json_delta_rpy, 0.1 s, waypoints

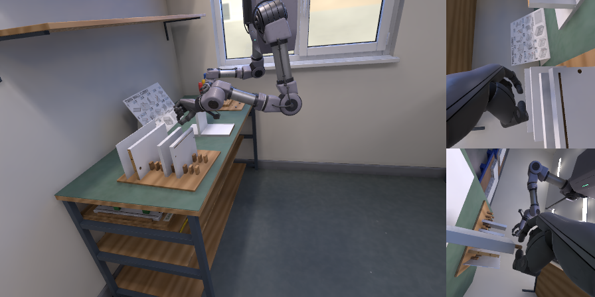R 404 -149 1002, 70 66 -26, -61 75 25, 7, tips 16 31 108, 22 62 110, 5 43 74, -11 40 66, -27 38 60. L 479 245 1026, 80 20 -57, -38 90 -21, 6, tips 16 -31 108, 22 -62 110, 5 -43 74, -11 -40 66, -27 -38 59. Base. Camera 249 1291 1417, 3 -88 -47, -99 2 -11

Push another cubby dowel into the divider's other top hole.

{"right": {"position": {"x": 0.0, "y": 0.0, "z": 16.0}, "rotation": {"roll": -0.1, "pitch": 0.0, "yaw": 0.0}, "grip": 0.06, "thumb": {"thumb_x": 0.1, "thumb_y": -0.8, "thumb_z": 0.0}, "index": {"index_x": 0.4, "index_y": 0.2, "index_z": 0.0}, "middle": {"middle_x": 0.0, "middle_y": 0.0, "middle_z": 0.1}, "ring": {"ring_x": -0.2, "ring_y": -0.4, "ring_z": -0.3}, "little": {"little_x": 0.0, "little_y": 0.0, "little_z": 0.1}}, "left": {"position": {"x": 0.0, "y": -0.1, "z": 0.0}, "rotation": {"roll": 0.0, "pitch": -0.3, "yaw": 0.3}, "thumb": {"thumb_x": 0.1, "thumb_y": 0.5, "thumb_z": 0.0}, "index": {"index_x": 0.1, "index_y": -0.1, "index_z": 0.3}, "middle": {"middle_x": 0.0, "middle_y": 0.0, "middle_z": 0.1}, "ring": {"ring_x": 0.0, "ring_y": 0.1, "ring_z": -0.3}, "little": {"little_x": 0.0, "little_y": 0.0, "little_z": 0.1}}, "base": {"forward": 0.2, "left": 0.2, "turn_left": 0.0}}
